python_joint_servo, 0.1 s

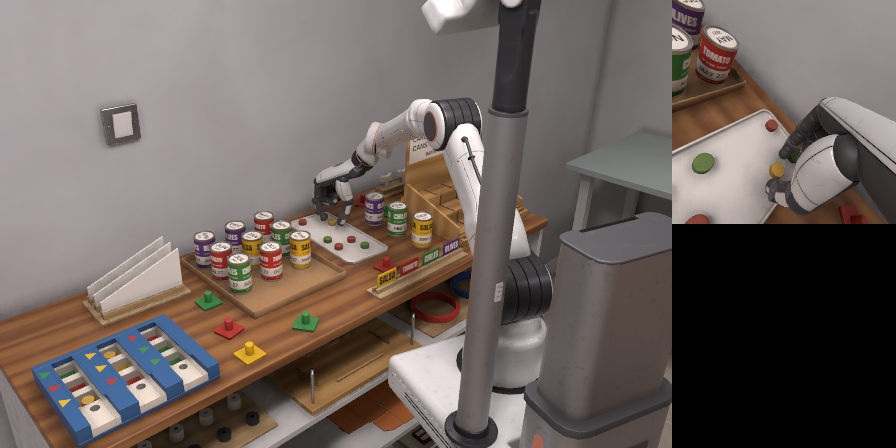R joints 7 43 74 29 45 -80, 816 20 28, 3 1 -100, 82 57 3, 20, tips 22 37 176, 22 95 178, 9 62 105, -14 57 94, -31 56 84. Torso joints 479. Base. Camera -713 709 820, 82 -38 -44, -42 -91 0
arm.servo_j([0.118, 0.754, 1.295, 0.515, 0.784, -1.404])
arm.gripper.move(0.020)
arm.move_thumb(0.022, 0.037, 0.176)
arm.move_index(0.022, 0.095, 0.178)
arm.move_middle(0.009, 0.062, 0.105)
arm.move_ring(-0.014, 0.057, 0.094)
arm.move_little(-0.031, 0.056, 0.084)
torso.move(0.479)
base.move(0.000, 0.000, 0.000)

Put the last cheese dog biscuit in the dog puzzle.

arm.servo_j([0.118, 0.756, 1.299, 0.523, 0.778, -1.410])
arm.gripper.move(0.015)
arm.move_thumb(0.022, 0.039, 0.176)
arm.move_index(0.022, 0.089, 0.178)
arm.move_middle(0.009, 0.062, 0.106)
arm.move_little(-0.030, 0.056, 0.084)
